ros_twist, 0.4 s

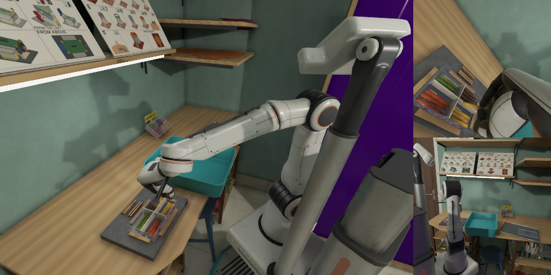R 341 387 94, 11 -32 -94, 89 45 -5, 0, tips 24 54 155, 26 79 157, 9 63 94, -14 59 84, -31 57 76. Base. Camera -177 585 652, 69 -52 -49, -58 -81 4

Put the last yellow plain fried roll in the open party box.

twist: {linear: {x: -0.005, y: 0.004, z: -0.031}, angular: {x: 0.00, y: 0.00, z: 0.00}}
gripper: {position: 0.000}
thumb: {thumb_x: 0.000, thumb_y: 0.000, thumb_z: 0.000}
index: {index_x: 0.000, index_y: 0.000, index_z: 0.000}
middle: {middle_x: 0.000, middle_y: 0.000, middle_z: 0.000}
ring: {ring_x: 0.000, ring_y: 0.000, ring_z: 0.000}
little: {little_x: 0.000, little_y: 0.000, little_z: 0.000}
cmd_vel: {linear: {x: 0.000, y: 0.000}, angular: {z: 0.000}}
